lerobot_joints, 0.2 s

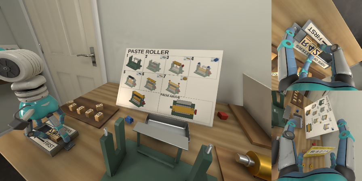R joints 16 67 3 128 -81 57 -103, 419 -253 310, 47 75 -47, 83 -55 -5, 126, tips 0 -73 123, 72 0 123, 0 72 123, -72 0 123. L joints 29 83 -57 129 -113 71 -129, 292 375 32, 0 0 -100, -100 8 0, 23, tips 0 19 123, 76 0 122, 0 -18 123, -75 0 122. Torso joints 490. Camera 162 32 295, 84 31 -44, 35 -94 0
{"right_j1.pos": 15.6, "right_j2.pos": 67.2, "right_j3.pos": 3.2, "right_j4.pos": 127.6, "right_j5.pos": -81.4, "right_j6.pos": 57.1, "right_j7.pos": -102.9, "right_grip.pos": 100, "right_thumb_x.pos": 0.0, "right_thumb_y.pos": -72.6, "right_thumb_z.pos": 123.2, "right_index_x.pos": 72.4, "right_index_y.pos": 0.0, "right_index_z.pos": 123.3, "right_middle_x.pos": 0.0, "right_middle_y.pos": 72.4, "right_middle_z.pos": 123.3, "right_ring_x.pos": -72.4, "right_ring_y.pos": 0.0, "right_ring_z.pos": 123.3, "left_j1.pos": 29.1, "left_j2.pos": 83.1, "left_j3.pos": -56.6, "left_j4.pos": 129.2, "left_j5.pos": -112.8, "left_j6.pos": 70.7, "left_j7.pos": -128.6, "left_grip.pos": 19, "left_thumb_x.pos": 0.0, "left_thumb_y.pos": 18.8, "left_thumb_z.pos": 123.1, "left_index_x.pos": 75.9, "left_index_y.pos": 0.0, "left_index_z.pos": 121.6, "left_middle_x.pos": 0.0, "left_middle_y.pos": -18.0, "left_middle_z.pos": 123.2, "left_ring_x.pos": -75.1, "left_ring_y.pos": 0.0, "left_ring_z.pos": 121.6, "t1.pos": 490.2}

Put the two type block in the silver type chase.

{"right_j1.pos": 15.6, "right_j2.pos": 67.2, "right_j3.pos": 3.1, "right_j4.pos": 127.6, "right_j5.pos": -81.5, "right_j6.pos": 57.1, "right_j7.pos": -102.9, "right_grip.pos": 100, "right_thumb_x.pos": 0.0, "right_thumb_y.pos": -72.5, "right_thumb_z.pos": 123.2, "right_index_x.pos": 72.3, "right_index_y.pos": 0.0, "right_index_z.pos": 123.3, "right_middle_x.pos": 0.0, "right_middle_y.pos": 72.3, "right_middle_z.pos": 123.3, "right_ring_x.pos": -72.3, "right_ring_y.pos": 0.0, "right_ring_z.pos": 123.3, "left_j1.pos": 29.2, "left_j2.pos": 83.1, "left_j3.pos": -56.5, "left_j4.pos": 129.2, "left_j5.pos": -112.7, "left_j6.pos": 70.8, "left_j7.pos": -128.6, "left_grip.pos": 17, "left_thumb_x.pos": 0.0, "left_thumb_y.pos": 19.3, "left_thumb_z.pos": 123.1, "left_index_x.pos": 75.5, "left_index_y.pos": 0.0, "left_index_z.pos": 121.8, "left_middle_x.pos": 0.0, "left_middle_y.pos": -18.5, "left_middle_z.pos": 123.2, "left_ring_x.pos": -75.2, "left_ring_y.pos": 0.0, "left_ring_z.pos": 121.5, "t1.pos": 490.2}
